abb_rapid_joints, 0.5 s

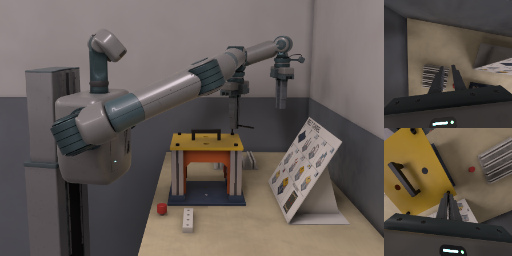R joints 114 -16 -85 69 -68 96 -68, 487 244 241, 0 0 -100, 42 91 0, 5. L joints 119 52 -100 62 99 -109 39, 645 541 278, 0 0 -100, 50 -87 0, 24. Torso joints 553. Base. Camera 720 -1487 580, -22 96 -20, 97 22 0
T_ROB_R: MoveAbsJ [114.1,-16.0,-85.2,69.1,-67.7,96.1,-67.7], vmax, fine, tool0;
T_ROB_R: g_MoveTo 5.4;
T_ROB_L: MoveAbsJ [119.1,52.5,-100.3,62.1,99.5,-109.5,39.4], vmax, fine, tool0;
T_ROB_L: g_MoveTo 23.8;
Set_torso [552.7];
Set_base [0.0,0.0,0.0];

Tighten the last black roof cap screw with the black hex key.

T_ROB_R: MoveAbsJ [114.3,-15.5,-85.8,70.1,-67.4,95.1,-62.0], vmax, fine, tool0;
T_ROB_R: g_MoveTo 0.0;
